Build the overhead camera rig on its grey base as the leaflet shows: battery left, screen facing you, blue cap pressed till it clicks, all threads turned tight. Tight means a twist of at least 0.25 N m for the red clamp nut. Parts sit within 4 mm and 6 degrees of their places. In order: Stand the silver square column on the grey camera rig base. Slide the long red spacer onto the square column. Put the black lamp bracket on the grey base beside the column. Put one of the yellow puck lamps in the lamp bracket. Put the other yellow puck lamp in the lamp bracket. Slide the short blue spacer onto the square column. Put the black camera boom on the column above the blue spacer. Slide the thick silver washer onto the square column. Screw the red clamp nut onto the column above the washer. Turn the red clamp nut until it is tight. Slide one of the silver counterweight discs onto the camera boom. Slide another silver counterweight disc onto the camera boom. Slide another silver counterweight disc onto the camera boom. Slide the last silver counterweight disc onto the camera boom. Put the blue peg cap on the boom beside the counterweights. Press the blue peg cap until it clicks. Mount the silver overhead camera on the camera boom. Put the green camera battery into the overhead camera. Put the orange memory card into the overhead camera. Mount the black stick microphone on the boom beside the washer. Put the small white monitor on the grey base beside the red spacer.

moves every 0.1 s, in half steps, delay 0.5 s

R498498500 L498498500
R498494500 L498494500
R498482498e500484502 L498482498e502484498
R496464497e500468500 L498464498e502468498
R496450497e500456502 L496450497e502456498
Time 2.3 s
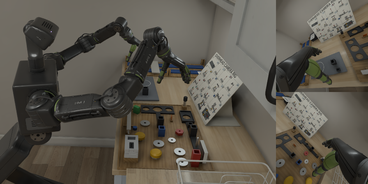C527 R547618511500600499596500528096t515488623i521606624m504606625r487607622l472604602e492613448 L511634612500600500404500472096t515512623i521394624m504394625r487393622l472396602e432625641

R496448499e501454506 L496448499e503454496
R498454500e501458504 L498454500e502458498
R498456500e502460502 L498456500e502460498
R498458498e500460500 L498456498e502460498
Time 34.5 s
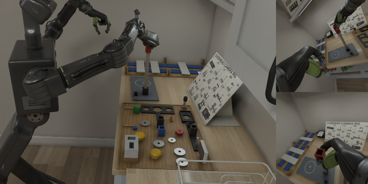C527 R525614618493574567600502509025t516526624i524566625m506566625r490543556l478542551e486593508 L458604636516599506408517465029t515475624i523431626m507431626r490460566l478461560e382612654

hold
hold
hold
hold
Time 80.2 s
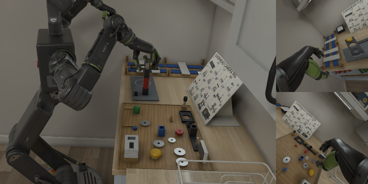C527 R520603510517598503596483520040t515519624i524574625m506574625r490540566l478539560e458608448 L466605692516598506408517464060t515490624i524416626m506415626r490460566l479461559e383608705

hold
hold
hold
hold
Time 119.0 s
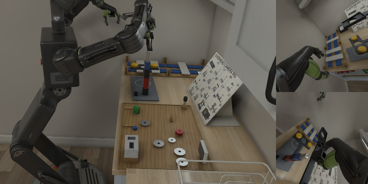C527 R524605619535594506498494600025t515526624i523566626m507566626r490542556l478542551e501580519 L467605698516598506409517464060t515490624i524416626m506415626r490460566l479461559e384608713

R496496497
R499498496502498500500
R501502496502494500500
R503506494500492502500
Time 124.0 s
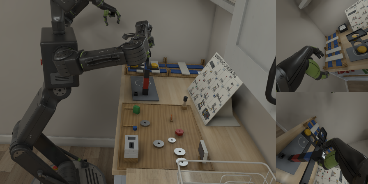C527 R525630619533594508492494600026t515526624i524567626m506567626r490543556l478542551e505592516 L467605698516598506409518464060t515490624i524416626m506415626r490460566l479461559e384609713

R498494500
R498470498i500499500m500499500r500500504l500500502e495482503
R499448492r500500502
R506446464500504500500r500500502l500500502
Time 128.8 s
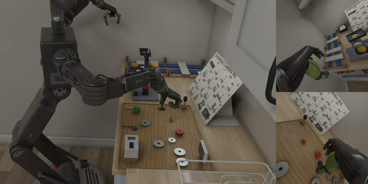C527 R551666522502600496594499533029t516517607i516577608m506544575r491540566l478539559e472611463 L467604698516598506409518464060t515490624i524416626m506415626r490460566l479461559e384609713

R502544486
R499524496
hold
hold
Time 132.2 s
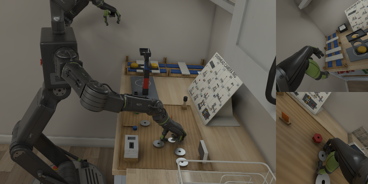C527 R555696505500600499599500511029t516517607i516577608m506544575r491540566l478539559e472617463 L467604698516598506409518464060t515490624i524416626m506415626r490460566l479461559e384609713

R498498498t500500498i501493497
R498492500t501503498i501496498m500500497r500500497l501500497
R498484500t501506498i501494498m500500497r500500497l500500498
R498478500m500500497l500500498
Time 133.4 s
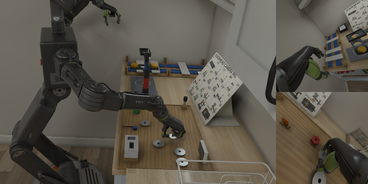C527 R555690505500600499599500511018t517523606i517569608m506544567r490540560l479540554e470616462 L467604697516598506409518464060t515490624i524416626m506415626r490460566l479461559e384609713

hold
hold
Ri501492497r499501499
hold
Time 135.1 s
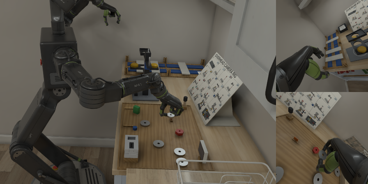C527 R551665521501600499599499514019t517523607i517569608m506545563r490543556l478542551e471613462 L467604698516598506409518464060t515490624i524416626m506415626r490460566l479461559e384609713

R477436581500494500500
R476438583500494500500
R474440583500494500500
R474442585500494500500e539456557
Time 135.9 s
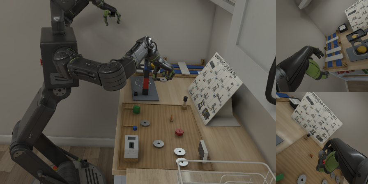C527 R542638553502600499598498522019t517523607i517569608m506545563r490543556l478542551e486602476 L467604698516598506409517464060t515490624i524416626m506415626r490460566l479461559e384609713

R473456589500494500500
R473460591500494498500
R473464593502494498500
R472470595e508466590
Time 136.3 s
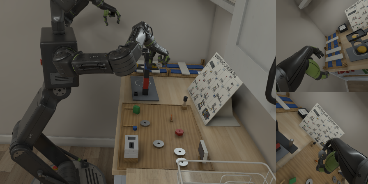C527 R536626575503600499596498527019t517523607i517569608m506545563r490543556l478542551e496590493 L467604698516598506409518464060t515490624i524416626m506415626r490460566l479461559e384609713

R472476595500496500500
R473488589500496500500
R477502579
R485518552502498498500
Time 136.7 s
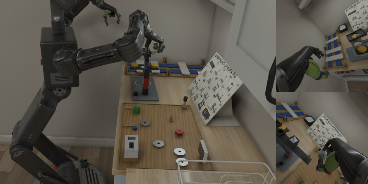C527 R531618593503600498595497531019t517523607i517569608m506545563r490543556l478542551e500584507 L467604698516598506409517464060t515490624i524416626m506415626r490460566l479461559e384609713

R492528525
R495520503
R496506497
hold
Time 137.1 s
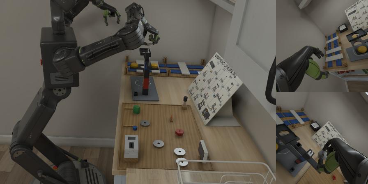C527 R526614614503600498594498533019t517523607i517569608m506545563r490543556l478542551e501579527 L467605698516598506409518464060t515490624i524416626m506415626r490460566l479461559e384609713

R498498498
hold
hold
hold
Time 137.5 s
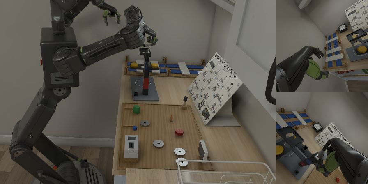C527 R525619619504600499594497534019t517523607i517569608m506545563r490543556l478542551e502580534 L467604698516598506408517464060t515490624i524416626m506415626r490460566l479461559e384608713

R499498494
R499498494
hold
hold
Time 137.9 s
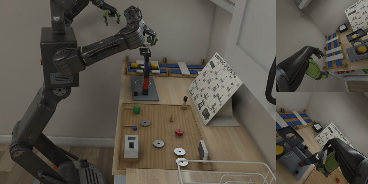C527 R524619620504600499594497534019t517523607i517569608m506545563r490543556l478542551e502580534 L467604698516598506409518464060t515490624i524416626m506415626r490460566l479461559e384609713

hold
R501502496498500502500
R503506496
R503508496498500502500
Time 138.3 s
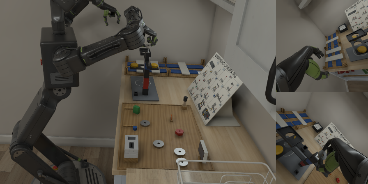C527 R525619619504600499594497534019t517523607i517569608m506545563r490543556l478542551e502580533 L467604698516598506409518464060t515490624i524416626m506415626r490460566l479461559e384609713

R501508496
R499510496
R498510498
R498508498
R498508498
R499508496
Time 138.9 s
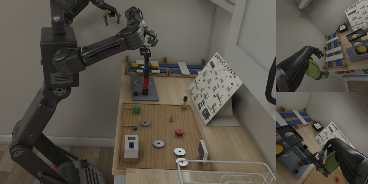C527 R525621619503600497594498534019t517523607i517569608m506545563r490543556l478542551e503581534 L467604698516598506409517464060t515490624i524416626m506415626r490460566l479461559e384609713

R499510496
R499510496
R498510498e500498502
R498508498
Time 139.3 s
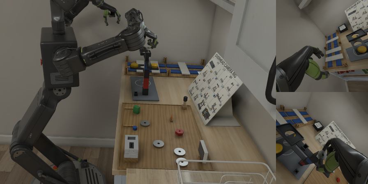C527 R525623619503600497594498534019t517523607i517569608m506545563r490543556l478542551e503582534 L467604698516598506409518464060t515490624i524416626m506415626r490460566l479461559e384609713

R498508498
R499508496
R498498498
hold
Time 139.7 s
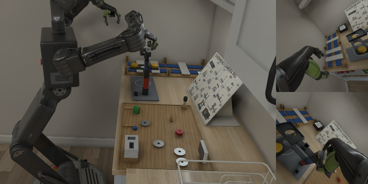C527 R525626619503600497594498534019t517523607i517569608m506545563r490543556l478542551e504584533 L467604698516598506409518464060t515490624i524416626m506415626r490460566l479461559e384609713

hold
R499498496
hold
hold
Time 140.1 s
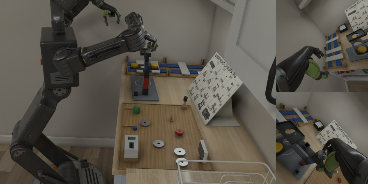C527 R525627619503600497594498534019t517523607i517569608m506545563r490543556l478542551e504583533 L467604698516598506409518464060t515490624i524416626m506415626r490460566l479461559e384608713

Rt499503499
Rt500502500i501496499
Rt500499500i500501500
Rt500497500i500502500
Rt499495501i499504500
Rt498493501i499508500m500499503r500499502l500499501
Rt499496500i499506500m500499507r501497503l501497503
Rt500499499i500503499m500498507r500498506l501498505
Rm500500506r500499504l500499503
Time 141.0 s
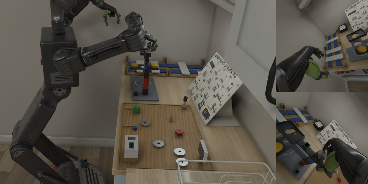C527 R525627619503600497594498534021t517522607i517570608m506545563r490543556l478542551e504583533 L467604698516598506409518464060t515490624i524416626m506415626r490460566l479461559e384608713

R499480496m500500504r500500503l500500502
R499456496m500501503r500500502l500500502
R505444479r500500502
R516448452m500500501r500500502l501500502
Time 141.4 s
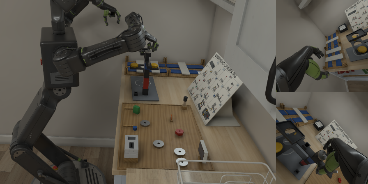C527 R525627619503600497594498534029t516516607i516577608m506543568r490540559l479539553e504583533 L467604698516598506409517464060t515490624i524416626m506415626r490460566l479461559e384608713

R523464433500498500500m500500501r500500502
R526486427500496500500r500500502l500500502
R519500446e497506453
R506500477l500500501
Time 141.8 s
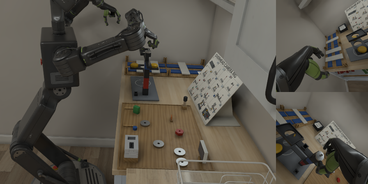C527 R526620618503600497594498534029t516517607i516577607m506544573r490540563l478539557e503581532 L467605698516598506409517464060t515490624i524416626m506415626r490460566l479461559e384608713

hold
R496498501
hold
Rt500500501i500501503m500500501
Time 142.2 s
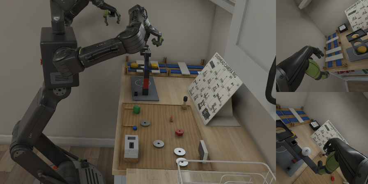C527 R531616605503600498594498535029t516517607i516577607m506544574r490540566l479539559e502581522 L467604698516598506409518464060t515490624i524416626m506415626r490460566l479461559e384608713

Rt501495509i500508511m500501513
Rt502486515i502519516m499514534
Rt500477514i506524512m499544546
Rt497478507i506515506m501553534
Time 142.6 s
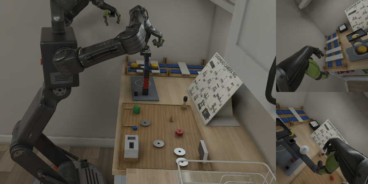C527 R531616605503600497594498535029t516517607i516577607m506544574r490540566l479539560e502581520 L467605698516598506409517464060t515490624i524416626m506415626r490460566l479461559e384609713

Rt500486501i505504501m502545514
Rt499495499i503502499m501524501
Rt499498499
hold
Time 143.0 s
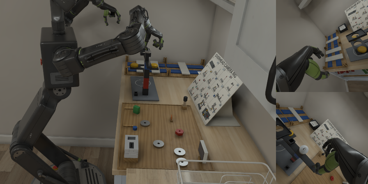C527 R531616604503600497594499535050t518506620i517593623m505550601r490540566l479539560e502581519 L467604698516598506409518464060t515490624i524416626m506415626r490460566l479461559e384608713

Rm500501500
R501498494t500508502i500499500m500494501
R508504473502498500500t500518502i500491500m500487501
R519510444502496500500m500488500
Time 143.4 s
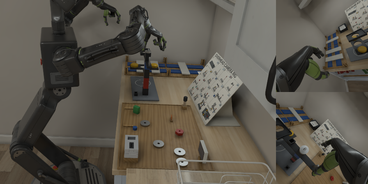C527 R531616604503600497594499535096t516489623i523600626m506604625r490540566l479539560e502581520 L467604698516598506409518464060t515490624i524416626m506415626r490460566l479461559e384608713

R529518420500494500500t500512500i500495499m500489500
R533526406500494502500t500511500i500493499m500489500
R536534404502492502500t500505500i500491500m500488500e481536416
R536538404502492500500t500504500i500491500m500495500
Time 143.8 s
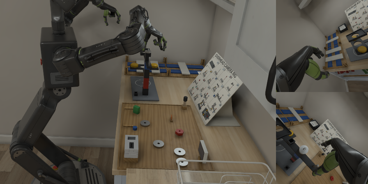C527 R532617602503600498593498536087t515496624i523597627m506599626r490540566l479539560e502582517 L467605698516598506409518464060t515490624i524416626m506415626r490460566l479461559e384608713

R533542406500492500500t500503500i500496500m500495500
R533544408500492500500i500497500
R533548410500492502500t500501500i500499500
R532552412500492502500t500506499i500496499m500496499r500500498l500501498
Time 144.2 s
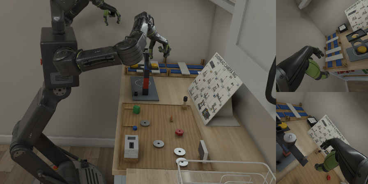C527 R538621586502600498592499540062t515511625i523588626m506586626r490540566l479539560e501588505 L467604698516598506408518464060t515490624i524416626m506415626r490460566l479461559e384608713

R532556414502492502500t500501500i500499500m500499500r500501500l501500500e464532448
R532558416502492500500i500499500m500501500r500500501l500500501
R532562416500492500500
R529564420500492502500t500499500m500501500
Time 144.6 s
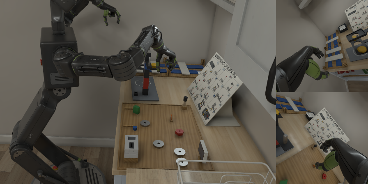C527 R547632564501600499589500546052t515514625i523581626m506579626r490540566l479539560e493599484 L467604698516598506409518464060t515490624i524416626m506415626r490460566l479461559e384609713

R529566422500492502500
R528568426500492500500
R526572427500492500500
R523574431500494500500
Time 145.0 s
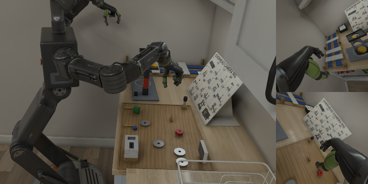C527 R555646546500600500586500552049t515515625i523579626m506579625r490540566l478539560e486607474 L467604698516598506409518464060t515490624i524416626m506415626r490460566l479461559e384609713

R522576439502496500500
R519572448502496500500
R512562465e504512503
R505548485
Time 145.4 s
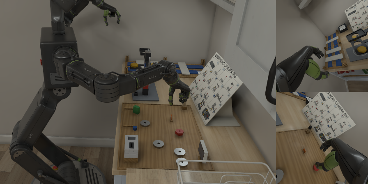C527 R560659532499600500583501556050t515515625i523579626m506579625r490540566l478539560e482611470 L467604698516598506409518464060t515490624i524416626m506415626r490460566l479461559e384609713

R501526496
hold
R498498500
hold
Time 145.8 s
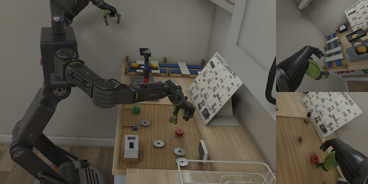C527 R565677518498600501581501559050t515515625i523579626m506579625r490540566l478539560e481617469 L467604697516598506409518464060t515490624i524416626m506415626r490460566l479461559e384608713

R498498500
R498508502498500500500
R499520504498498500500
R499528504
R498532502
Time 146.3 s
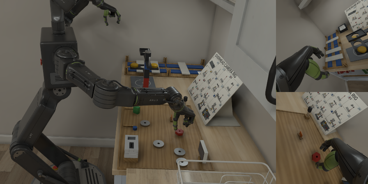C527 R566681518498600500581501559050t515515625i523579626m506579625r490540566l478539560e481617469 L467604698516598506409518464060t515490624i524416626m506415626r490460566l479461559e384608713

R498526500500500498500
R498520500
R498510500
hold
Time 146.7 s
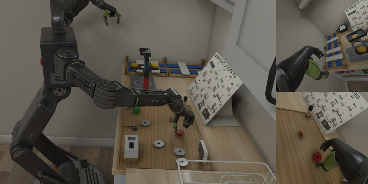C527 R566684518499600499580501560050t515515625i523579626m506579625r490540566l478539560e482618470 L467604698516598506409518464060t515490624i524416626m506415626r490460566l479461559e384608713

hold
Rt500511500i500489500m500489500
Rt500512500i500488500m500488500
Rt500512500i500487500m500487500
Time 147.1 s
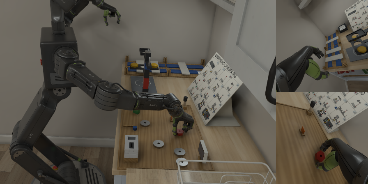C527 R566690518499600500580501560050t515515625i523579626m506579625r490540566l478539560e482620471 L467604697516598506409518464060t515490624i524416626m506415626r490460566l479461559e384608713

Rt500502499i500499499m500500499l501500499
Rt501509498i499498499m500499498r500500498l501500498
Rt502516496i499496498m500497497r500500497l501500497
R498490500i499494499m500495498r500500497
R498470500t501515497i499490498m500492498r500500497l501500497
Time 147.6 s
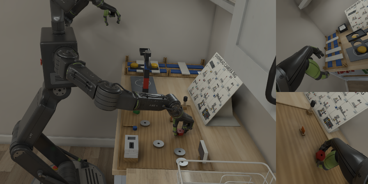C527 R566690518499600500580501560037t515520625i524572626m506572626r490540566l478539560e482620471 L467604698516598506409518464060t515490624i524416626m506415626r490460566l479461559e384608713

R498454500t500512497i499491498m500493498r500500497
R498450500t500509499i499492499m500494499r500500497l500500498
R498460500t500510498r500500497l500500498
R498478500i500493499l500500498
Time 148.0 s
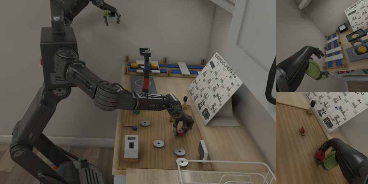C527 R566690518499600500580501560036t515521624i524572626m506572625r490540565l479539558e482620471 L467604698516598506409518464060t515490624i524416626m506415626r490460566l479461559e384608713

Rt501512498i500494499m500496499r500501497l500501498
hold
hold
Rr499501499l500501499
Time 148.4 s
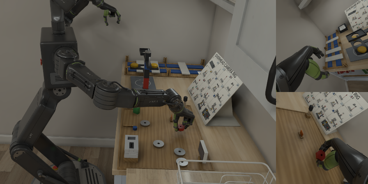C527 R566682518499600500580501560035t515521624i524572626m506571625r490540561l479539555e481618470 L467604697516598506409518464060t515490624i524416626m506415626r490460566l479461559e384608713

hold
R497498504
Rr500501499l500501499
hold
hold
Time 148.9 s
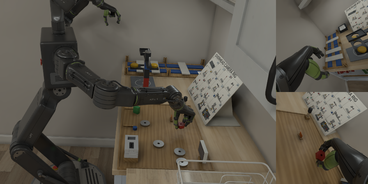C527 R566680518499600500580501560035t515521624i524571626m506571625r490541557l479540552e481618469 L467604698516598506409517464060t515490624i524416626m506415626r490460566l479461559e384608713

R492474509500498500500
R489448520500496500500
R484426538500490500500e504476501
R478420551500482500500e507476505
R474418563500476500500e512478512
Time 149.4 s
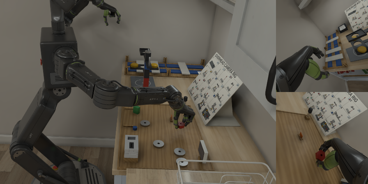C527 R566680519499600500580501560035t515521624i524571626m506571625r490542556l478542551e481618469 L467604698516598506409518464060t515490624i524416626m506415626r490460566l479461559e384608713

R471420566500472502500e519480517
R471420568500470502500e523478522
R470422570500470500500e526474527
R468426572500468500500
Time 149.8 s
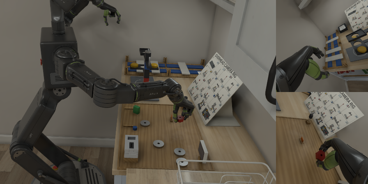C527 R564671523499600500578501563035t515521624i524571626m506571625r490542556l478542551e481615469 L467604697516598506409518464060t515490624i524416626m506415626r490460566l479461559e384608713

R468428574500466500500
R469432576500464502500
R469434576502464502500
R467436578502464502500
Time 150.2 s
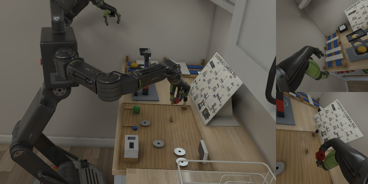C527 R557651539499600499561501579035t515521624i524571626m506571625r490542556l478542551e486609474 L467604698516598506409517464060t515490624i524416626m506415626r490460566l479461559e384609713

R465436579500464500500
R465440581500464500500e534468564
R464442583500464502500t502512498i499494498r500501500e531468570
R464446583500464502500e528468575
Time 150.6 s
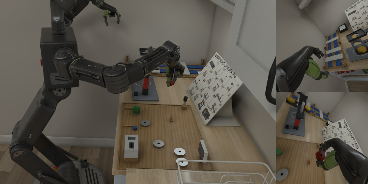C527 R551637556499600498539502592035t515521624i524571626m506571625r490542556l478542551e493604483 L467604698516598506409518464060t515490624i524416626m506415626r490460566l479461559e384609713

R464452585500466500500
R464454587502468500500
R463458589502470502500
R463464591500472500500
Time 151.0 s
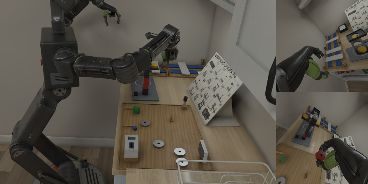C527 R545625571499600498516502599035t515521624i524571626m506571625r490542556l478542551e499599493 L467604698516598506409518464060t515490624i524416626m506415626r490460566l479461559e384609713

R461472591500474500500e503474592
R462484587500478500500
R467498578500484500500
R478516551
